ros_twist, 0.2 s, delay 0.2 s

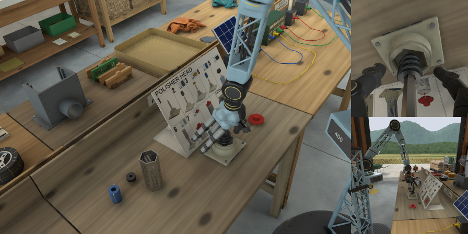R 422 -341 85, 6 -22 -97, 96 29 -1, 87, tips 0 -55 180, 30 124 158, 0 55 182, -30 124 158. Base. Camera 698 495 927, -8 -76 -64, -98 18 -9

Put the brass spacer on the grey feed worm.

twist: {linear: {x: 0.000, y: 0.000, z: 0.000}, angular: {x: 0.00, y: 0.00, z: 0.00}}
gripper: {position: 0.152}
thumb: {thumb_x: 0.000, thumb_y: -0.004, thumb_z: -0.002}
index: {index_x: 0.000, index_y: 0.006, index_z: -0.007}
middle: {middle_x: 0.000, middle_y: 0.013, middle_z: -0.004}
ring: {ring_x: 0.000, ring_y: 0.000, ring_z: 0.000}
cmd_vel: {linear: {x: 0.000, y: 0.000}, angular: {z: 0.00}}
